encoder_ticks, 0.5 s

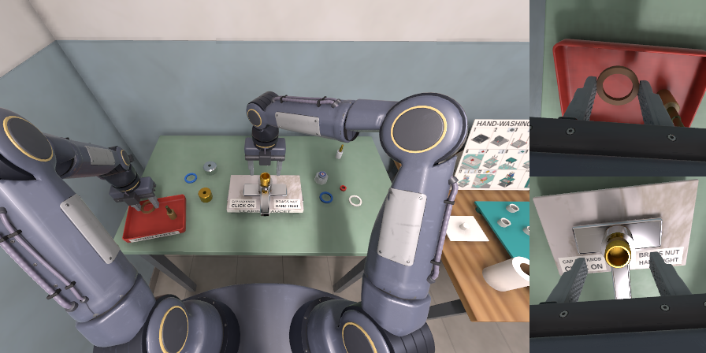R joints -16 44 22 83 -34 71 50, 482 -1 164, 0 0 -100, -2 -100 0, 72. L joints 7 29 -24 102 -10 42 -10, 422 396 54, 0 0 -100, 19 -98 0, 48. Torso joints 506. Base. Head 0 52. Camera 48 1 693, 61 0 -79, 0 -100 0
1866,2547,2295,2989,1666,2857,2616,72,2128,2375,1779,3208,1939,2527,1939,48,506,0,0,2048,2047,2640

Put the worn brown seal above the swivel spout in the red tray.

1872,2569,2281,3014,1653,2810,2625,72,2147,2410,1785,3214,1946,2483,1934,38,506,0,0,2048,2046,2639
